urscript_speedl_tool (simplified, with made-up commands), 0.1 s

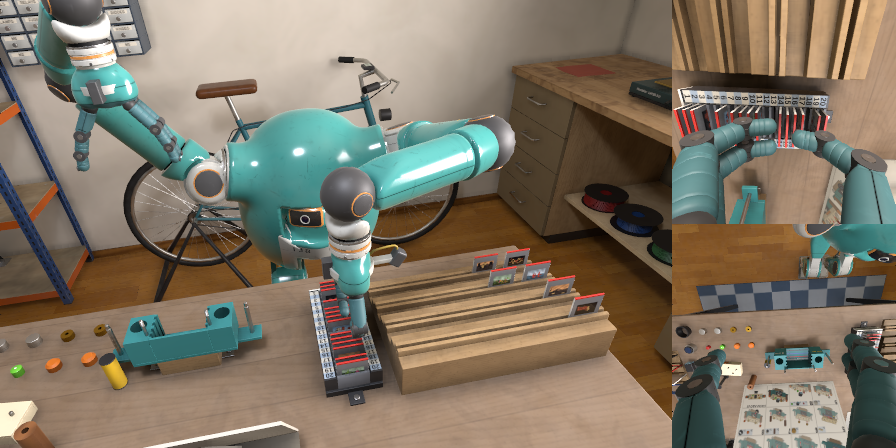R -359 273 648, 0 100 0, 99 0 17, 126, tips 0 -75 146, 12 74 147, -12 74 147. L -3 508 483, -1 100 0, 16 0 -99, 14, tips 0 16 130, 12 -15 131, -12 -15 130. Base. Camera 598, -3 55 83, 100 6 0

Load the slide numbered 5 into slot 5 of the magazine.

right: speedl(in_tool([0.000, 0.000, 0.000, 0.00, 0.00, 0.00]), a=5)
right: rq_move(0)
right: set_thumb([0.000, 0.000, 0.000])
right: set_index([0.000, 0.000, 0.000])
right: set_middle([0.000, 0.000, 0.000])
left: speedl(in_tool([0.215, -0.054, -0.071, 0.00, 0.00, 0.00]), a=5)
left: rq_move(225)
left: set_thumb([0.000, 0.000, 0.000])
left: set_index([0.000, 0.000, 0.000])
left: set_middle([0.000, 0.000, 0.000])
set_base([0.000, 0.000, 0.00])
